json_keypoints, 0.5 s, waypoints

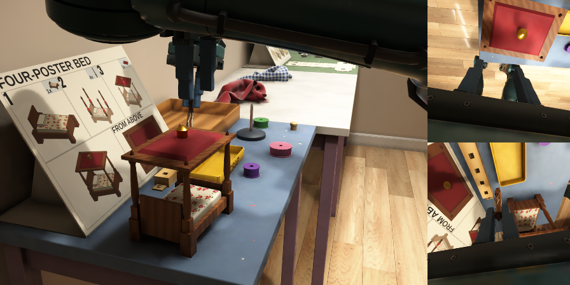R 585 -164 171, -4 29 -96, -99 -15 0, 12. L 439 58 262, 1 0 -100, 1 -100 0, 50. Base. Camera 136 567 391, 45 -83 -34, -88 -48 0
{"right": {"points": [590.1, -198.5, 285.6, 601.1, -161.7, 170.8, 569.3, -166.5, 170.7]}, "left": {"points": [437.7, 58.7, 382.0, 439.0, 23.5, 262.1, 438.2, 93.5, 261.9]}, "base": [0.0, 0.0, 0.000]}

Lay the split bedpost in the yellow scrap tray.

{"right": {"points": [561.6, -292.8, 243.0, 566.2, -222.4, 144.9, 537.6, -226.5, 144.8]}, "left": {"points": [437.8, 58.8, 381.7, 439.1, 23.6, 261.7, 438.3, 93.6, 261.6]}, "base": [-0.1, 0.0, 0.000]}
